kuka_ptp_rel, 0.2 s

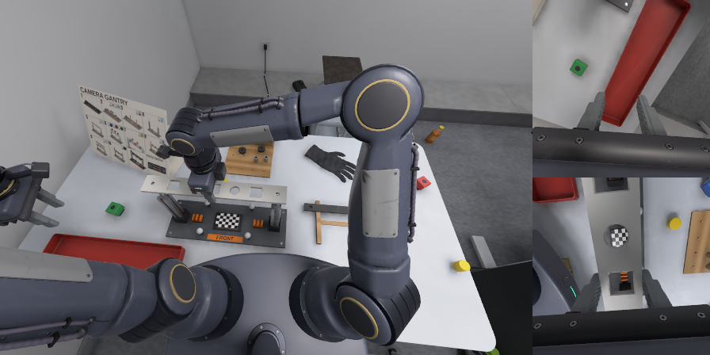R joints -31 50 37 90 -39 72 -3, 325 146 271, 0 0 -100, 100 -10 0, 51. L joints 22 -3 -29 102 -15 65 -122, 241 519 301, 0 0 -100, -97 -26 0, 42. Torso joints 537. Base. Head 0 58. Camera 41 2 787, 53 0 -85, 0 -100 0

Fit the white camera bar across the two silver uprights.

R: PTP_REL {A1 0.49, A2 0.62, A3 0.51, A4 0.41, A5 -0.86, A6 -0.40, A7 0.61}
R: GRIP(38.2)
